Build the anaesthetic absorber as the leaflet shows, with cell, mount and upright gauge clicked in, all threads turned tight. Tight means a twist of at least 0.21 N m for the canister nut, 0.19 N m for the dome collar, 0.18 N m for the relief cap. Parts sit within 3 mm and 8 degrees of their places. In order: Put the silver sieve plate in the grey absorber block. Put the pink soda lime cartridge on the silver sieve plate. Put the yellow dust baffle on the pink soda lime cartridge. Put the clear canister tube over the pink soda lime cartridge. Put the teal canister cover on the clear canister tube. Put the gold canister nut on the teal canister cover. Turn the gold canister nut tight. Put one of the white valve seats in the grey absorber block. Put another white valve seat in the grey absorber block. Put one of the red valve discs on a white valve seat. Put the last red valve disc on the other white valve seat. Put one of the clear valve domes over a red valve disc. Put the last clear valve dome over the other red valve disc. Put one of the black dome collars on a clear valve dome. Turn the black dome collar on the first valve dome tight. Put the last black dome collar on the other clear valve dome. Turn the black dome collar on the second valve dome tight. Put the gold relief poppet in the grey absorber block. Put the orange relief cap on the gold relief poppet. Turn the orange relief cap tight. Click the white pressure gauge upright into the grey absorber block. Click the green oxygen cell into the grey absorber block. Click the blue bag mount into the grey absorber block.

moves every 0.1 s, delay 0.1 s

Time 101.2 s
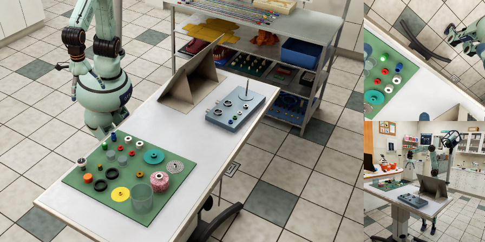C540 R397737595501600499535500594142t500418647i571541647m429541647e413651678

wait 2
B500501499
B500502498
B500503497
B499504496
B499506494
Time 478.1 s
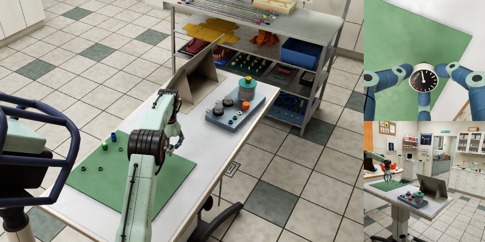C540 R492771536500600500576500435034t500474646i521512646m479512646e480690452

B501494501
B502490502
B502487502
B502483503
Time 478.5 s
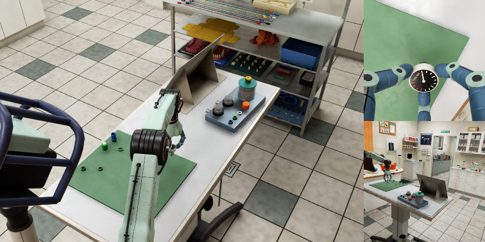C540 R494771537500600500576500435034t500474646i521512646m479512646e482690452

B503479503
B504476504
B505473504
B505471505
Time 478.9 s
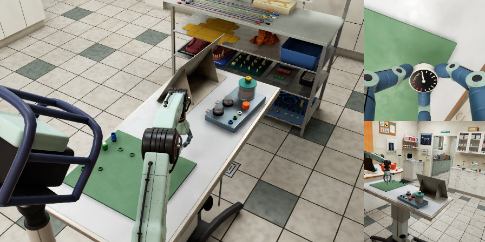C540 R502771539500600500577500436034t500474646i521512646m479512646e490690454

B505469505
B505466506
B505464506
B506462506
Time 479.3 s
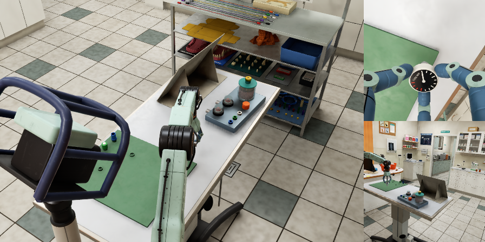C540 R513771542500600500578500437034t500474646i521512646m479512646e502690457

B506462506
B506462506
B506462506
B506462507
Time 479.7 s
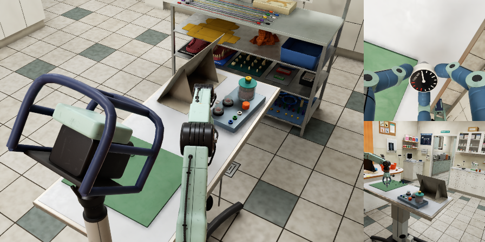C540 R527771546500600500579500438034t500474646i521512646m479512646e517690461

B506463507
B506464506
B506465505
Ri480487489m520487489 B506466505
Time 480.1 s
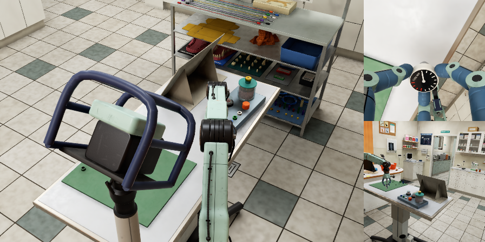C540 R540771550500600500580500440034t500474646i521512646m479512646e532690465

B505468505
B504471505
B504474505
B504478504
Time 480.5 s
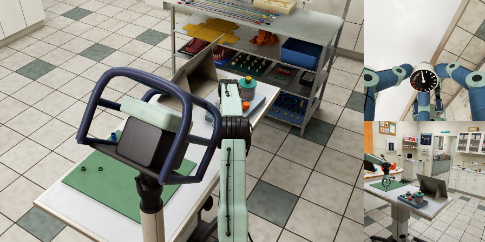C540 R551771554500600500581500441034t500474646i521512646m478512646e544690468

B503481503
B502485502
B502488502
B501492501
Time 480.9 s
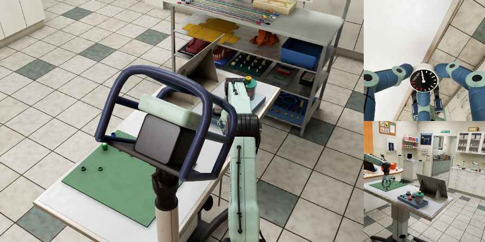C540 R557771556500600500581500442034t500474646i521512646m478512646e552690471

B501496501
B503497501
B509494502
R500500501 B519487504
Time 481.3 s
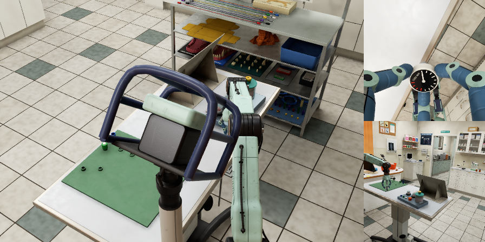C540 R558771557500600500582500442034t500474646i521512646m478512646e554690472

B528481507
B537475508
B543471509
B547468511
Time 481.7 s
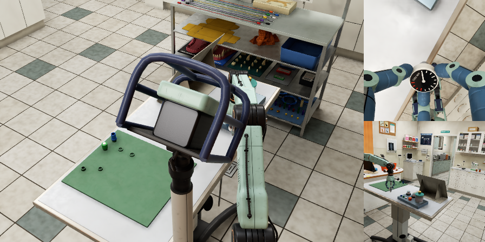C540 R562771571500600500583500444034t500474646i521512646m478512646e558690484

B550466512
B550466512
B549466511
B546469511
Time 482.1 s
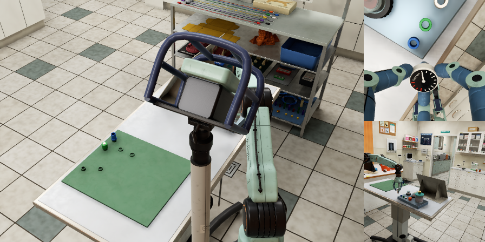C540 R568771595500600500585500447034t500474646i521512646m478512646e567690507

B541472510
B535476508
B527482506
B518488504
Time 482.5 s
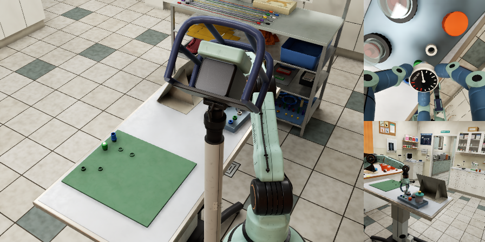C540 R572771614500600500586500449034t500474646i521512646m478512646e574690527

B509494502
hold
hold
hold
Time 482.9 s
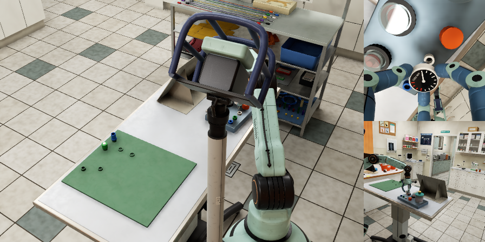C540 R572771617500600500586500450034t500474646i521512646m478512646e576690532

hold
hold
hold
hold
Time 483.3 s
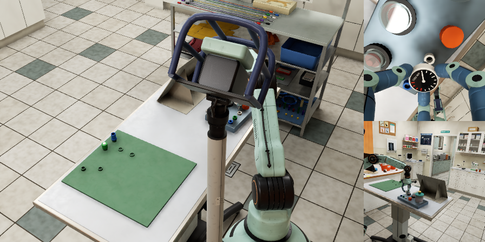C540 R572771617500600500586500450034t500474646i521512646m478512646e576690532

R505505499
R510510499
R508508499
hold
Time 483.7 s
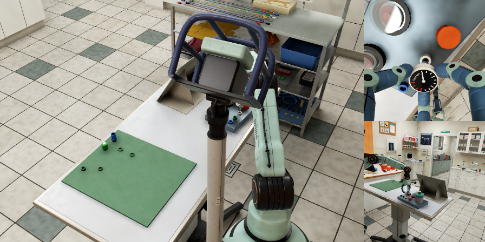C540 R575773617500600500586500450034t500474646i521512646m478512646e577690532

Rt500518492i480488490
hold
R500500500
R500502500
R500504500
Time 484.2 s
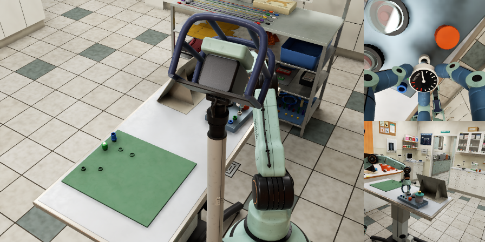C540 R575774617500600500586500450034t500474646i521512646m478512646e577690532

R500505500
R500505500
R500505500
R500505500
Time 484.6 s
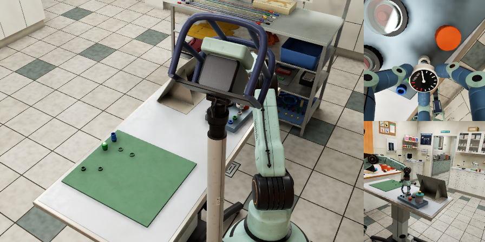C540 R575776617500600500586500450034t500475646i521512646m478512646e577691533

R500505500
R500505500
R500505500
R500505500
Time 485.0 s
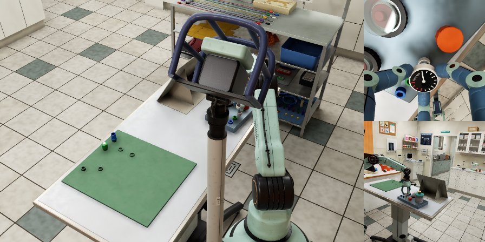C540 R575778617500600500586500449034t500475646i521512646m478512646e577691533

R500505500
R500506500
hold
R500500501
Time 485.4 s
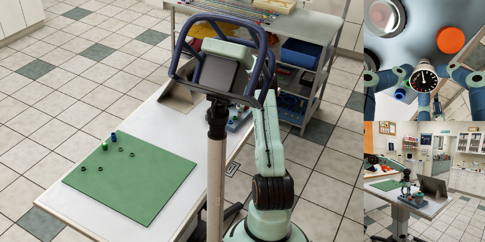C540 R575779617500600501586500449034t500475646i521512646m478512646e577691533

R500500500
hold
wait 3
R500504500
R500506500
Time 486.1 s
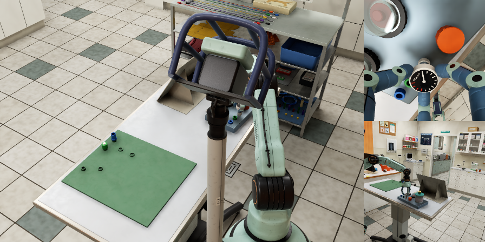C540 R575779617500600500586500449034t500475646i521512646m478512646e577691533

R500508500
R500510500
R500511500t500517493i481486490m521488490
R500511500t500516493i478488488m521488489
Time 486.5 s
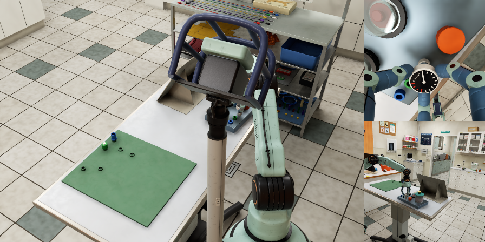C540 R575779617500600501586500449033t500475645i521512646m478512646e577691533

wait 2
R500507500
R500504500
R499501500
R499498500
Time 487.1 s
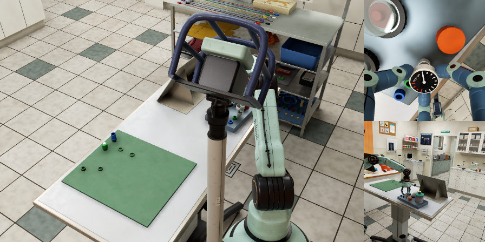C540 R575779617500600500586500450033t500475645i521512646m479513646e577691533

R500498500
R500498500
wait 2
Rt500508497i489493495m511493495
Rt500499500i499500500m501500500
R499498500500499500500t500498500i502501500m498501500
R500497500t500496500i503502500m497502500
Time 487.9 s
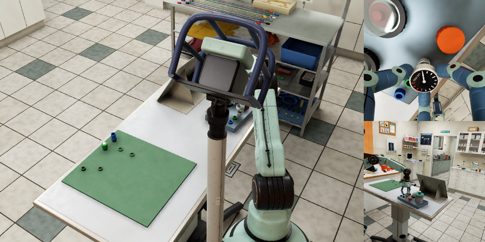C540 R575779617500600500586500450035t500474646i522513646m478513646e577691533

R500488500500500500500
R499479499500501500500t500499500
R492475493t500499500i503501500m498501500
R483478486t500498501m498501500
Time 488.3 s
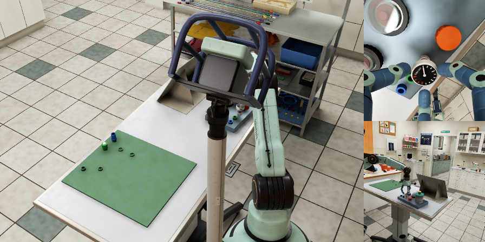C540 R575774617500600500586500450042t500471646i524515647m475515646e577690532

R470485476500498500500m498501500
R460492467499494500500
R454498462499488500500t500499500
R451502460500484500500
